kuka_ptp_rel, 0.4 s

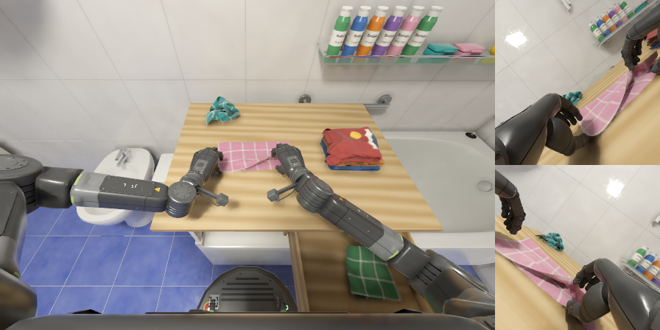R joints 23 37 -48 117 -16 -47 58, 503 -105 852, 57 15 -81, 78 21 59, 32, tips 15 24 124, 21 70 126, 4 71 125, -13 71 122, -28 74 109. L joints 76 44 -115 119 -22 -66 109, 489 105 852, 57 -14 -81, -79 20 -58, 25, tips 15 -27 125, 21 -67 125, 4 -67 125, -13 -67 122, -28 -69 109. Torso joints 284. Base. Head 0 50. Camera 92 0 1367, 61 0 -79, 0 -100 0

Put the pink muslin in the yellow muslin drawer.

R: PTP_REL {A1 1.43, A2 3.95, A3 -0.45, A4 4.01, A5 5.61, A6 -0.63, A7 -2.28}
R: GRIP(39.3)
L: PTP_REL {A1 0.72, A2 2.70, A3 0.25, A4 3.82, A5 0.42, A6 -0.69, A7 -1.51}
L: GRIP(26.0)
